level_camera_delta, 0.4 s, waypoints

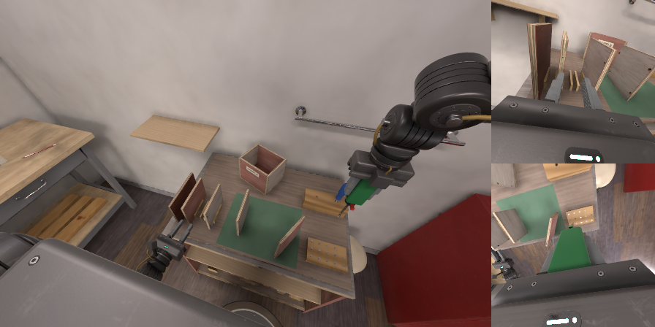R 301 400 275, 0 100 1, 96 1 -29, 42. L -245 709 324, 39 7 92, 92 2 -39, 35. Base. Camera 805, 0 73 69, 100 0 0

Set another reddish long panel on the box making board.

R500498500500500500490 L480512508507488495500 B500500501
